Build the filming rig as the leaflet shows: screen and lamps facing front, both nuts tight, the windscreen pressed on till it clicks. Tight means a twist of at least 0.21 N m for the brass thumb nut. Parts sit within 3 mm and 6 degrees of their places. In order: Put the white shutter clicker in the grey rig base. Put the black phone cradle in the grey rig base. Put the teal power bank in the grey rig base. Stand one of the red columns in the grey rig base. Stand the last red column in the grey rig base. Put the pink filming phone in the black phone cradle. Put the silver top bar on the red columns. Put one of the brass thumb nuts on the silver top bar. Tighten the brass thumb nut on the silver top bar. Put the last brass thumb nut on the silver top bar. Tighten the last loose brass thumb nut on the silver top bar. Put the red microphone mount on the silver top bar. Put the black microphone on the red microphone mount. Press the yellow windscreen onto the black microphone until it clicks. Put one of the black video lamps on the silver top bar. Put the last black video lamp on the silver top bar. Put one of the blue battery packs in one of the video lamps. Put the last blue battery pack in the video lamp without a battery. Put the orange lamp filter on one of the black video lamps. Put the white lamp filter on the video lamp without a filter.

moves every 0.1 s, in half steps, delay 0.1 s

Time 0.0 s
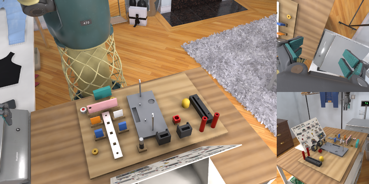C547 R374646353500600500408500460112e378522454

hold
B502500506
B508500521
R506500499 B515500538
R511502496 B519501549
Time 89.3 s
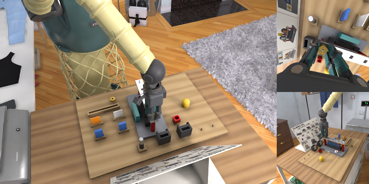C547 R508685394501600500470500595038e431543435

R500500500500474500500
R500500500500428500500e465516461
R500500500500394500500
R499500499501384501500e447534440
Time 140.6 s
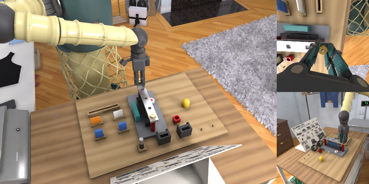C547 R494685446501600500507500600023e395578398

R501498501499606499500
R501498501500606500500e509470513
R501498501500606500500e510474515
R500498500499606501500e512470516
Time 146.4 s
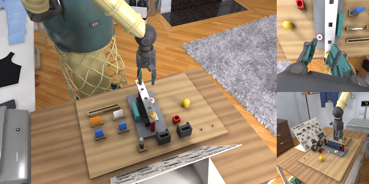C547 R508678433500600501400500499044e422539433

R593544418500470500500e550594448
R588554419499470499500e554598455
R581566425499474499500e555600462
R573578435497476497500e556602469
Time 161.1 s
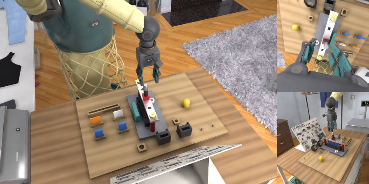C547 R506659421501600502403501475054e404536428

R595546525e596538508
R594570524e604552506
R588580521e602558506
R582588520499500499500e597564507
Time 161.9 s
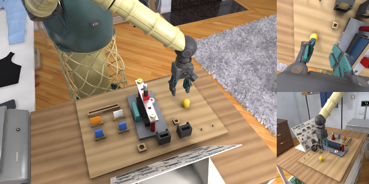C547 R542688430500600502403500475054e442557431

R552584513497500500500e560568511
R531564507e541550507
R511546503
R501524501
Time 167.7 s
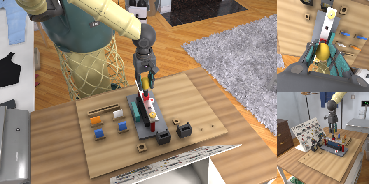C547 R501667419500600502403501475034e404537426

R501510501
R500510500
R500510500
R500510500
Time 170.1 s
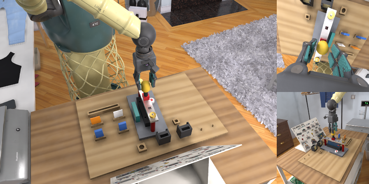C547 R501660419501600501403501474048e401534427

R524490470515458508504
R540522454521440511500
R547540445522426515500e559610434
R549552443523420520500e582618448
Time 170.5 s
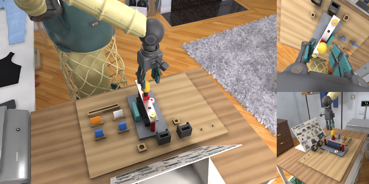C547 R506658414494599510414500448052e403544419

R549558443520420522500e602612471
R550564442514420525500e614604493
R549566441511418528500e621600510
R549570441507418529500e625596526
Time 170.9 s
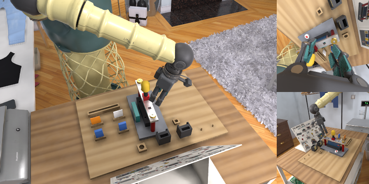C547 R516669401471595514457501410052e423568412

R549572441501420528500e618590537
R544576445496424528500e607582542
R538572453494436524500
R526560472494460514500
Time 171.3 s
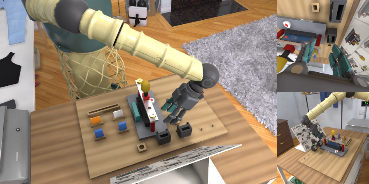C547 R527686387448585491519501402052e451591420

R511544488497480505500
R500524497
R500508500497498500500
hold
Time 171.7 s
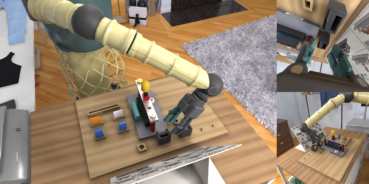C547 R529694384446582483532501405052e455595422

hold
R489516497
R475536493
R467550490499500499500e479514479
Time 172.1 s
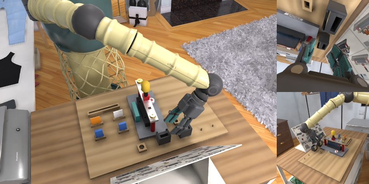C547 R528696384446582482532500405052e454596421

R465554488e477518477
R468546491e483518481
R478534493
R490516498
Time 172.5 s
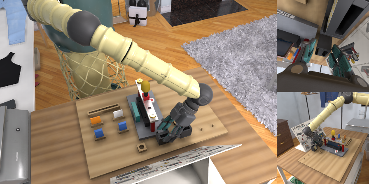C547 R521707381446582481532499405052e450599417

R499504501500498500460
R500498500500498500460
R500498500500500500460
R500500500500502500461
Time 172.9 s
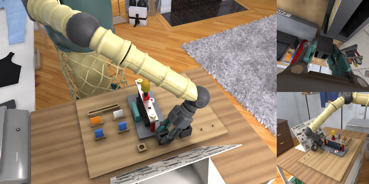C547 R520708381446582481533499406039e450599417

R501496501
R500484503
R501468501
R511454503
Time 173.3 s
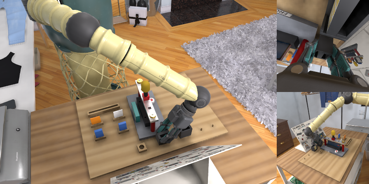C547 R520707381446582481532500405039e450598417

R522442507e504476510
R528416510e503464513
R525394510e499448517
R512396508e496448514
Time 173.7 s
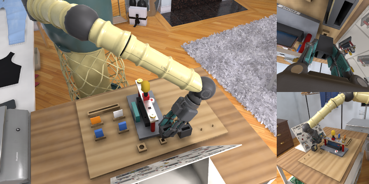C547 R524691382446582481532499405039e450589420

R501416504501502501500e488458508
R491446508501520501500
R481468517501542501500
R471476528500566500500
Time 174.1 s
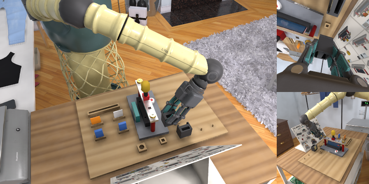C547 R524675384445582487523500403039e447582420

R464478538500584500500e465498475
R458480543501594501500e448496466
R456486541503596500500e430490458
R459490542503596500500e413480457
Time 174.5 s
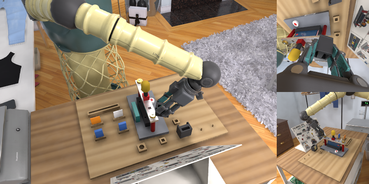C547 R516671392447582521463499407039e437580414

R459494542503596500500e403472458
R461500540503594500500e396468461
R465510536501586499500e397472466
R474524525501562499500
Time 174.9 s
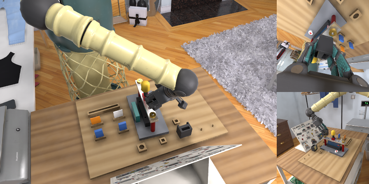C547 R509670400468582547417500445039e422575408

R486530515501538499500
R495522507501518501500
hold
hold
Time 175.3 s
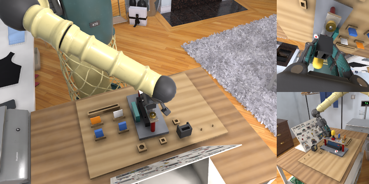C547 R506675404485582556403500474039e411574404

hold
R500502500500500497500
R500506500
R499510499
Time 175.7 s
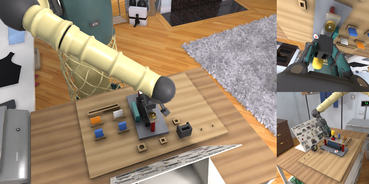C547 R505675404486582556403501475039e411574404

R500510500
R501510501
R501508501
R499508501
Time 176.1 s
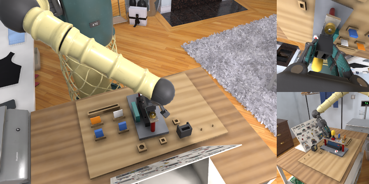C547 R505677404486582556403501474039e411575404

R500506500
R500508500
R500508500
R500508500
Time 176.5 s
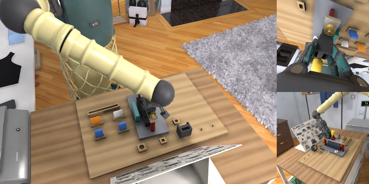C547 R505679404486582556403501474039e412576404

R501506501
R501504501
hold
hold
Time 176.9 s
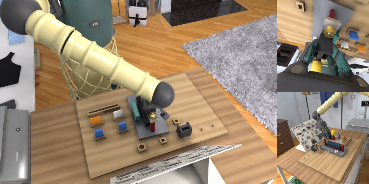C547 R505681404486582556403501474039e412576403

R500500500500500500515
R500500500500500500511
hold
hold
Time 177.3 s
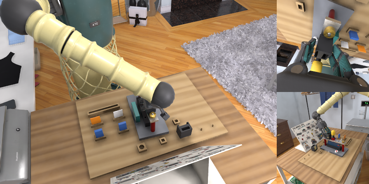C547 R505681404486582556403501474050e412576403

R499488501
R499470501
R501448501e486476505
R501432501e483470507
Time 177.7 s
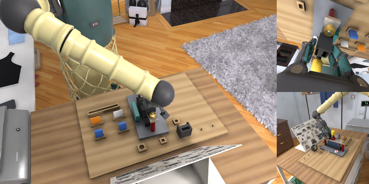C547 R505678404486582556403501474050e411575404

R506440498496492498500
R517464493492476497500
R535492488485456495506
R552510480479438492500
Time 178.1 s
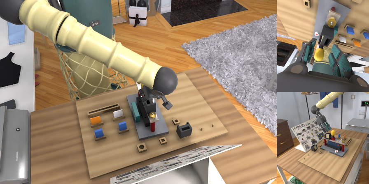C547 R507666402482584550407502463050e415569408

R558522478477426486500e575512527
R561528475477420480500e560516522
R562534474479420476500e547516517
R565540474482420473500e536518511
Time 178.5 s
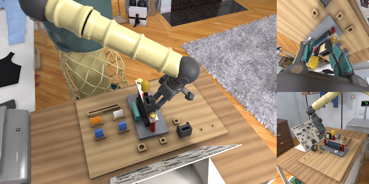C547 R518670398472592526434502425056e426571412

R565546474486420472500e521526500
R565554477492418470500e509536489
R562564477496420469500e501548480
R561576478499424469500e497566473
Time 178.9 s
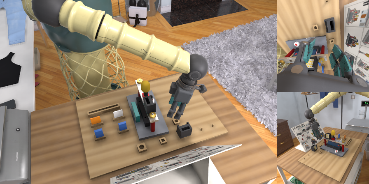C547 R534681392486599502495501400056e432580411

R548578482500440476500e499570474
R528566489501466486500
R513544497500484492500
hold
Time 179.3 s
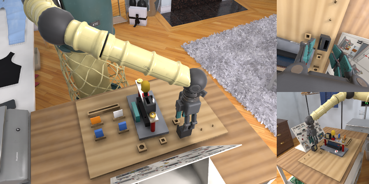C547 R542696389499600500531500405056e433592408

hold
hold
R500502500
hold
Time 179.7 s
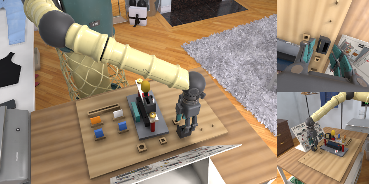C547 R542697389500600500533500405056e433592407

R500504500
R500520500
R500536500501502501500
R500540500
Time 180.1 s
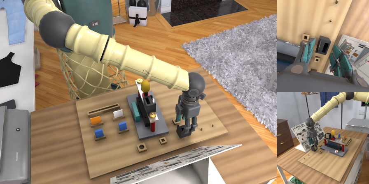C547 R542699389501600500532499405056e433593407

R500532500500500500500
R499518501
R499506501500500500460
R500500500500500500460
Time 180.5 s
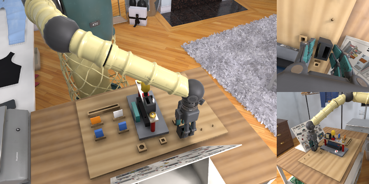C547 R542706389500600500532500405056e435597407

R500500500500500500460
R500498500500500500490
R500496500500500500490
R500484500500500500490
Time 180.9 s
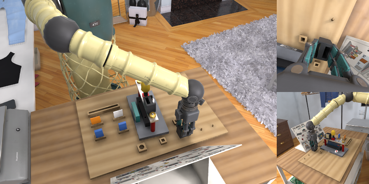C547 R542706389500600500532500405039e435597407

R500468500e487486498
R497446503500504500500e486472499
R491430508500508500500e480454502
R480408523500520500500e467430505
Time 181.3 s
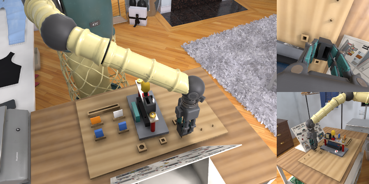C547 R542698389500600500530500405039e432590407

R465392536500536500500e456410507
R453388547500548500500e448398514
R447392555501556501500e445398519
R441402560501560501500
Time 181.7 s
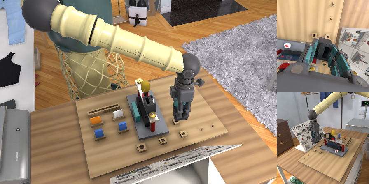C547 R534675397501600499502499400039e421570410

R438406563501566501500
R432410568503570500500
R429414571503574500500e438400547
R425424575503578503500e439404554
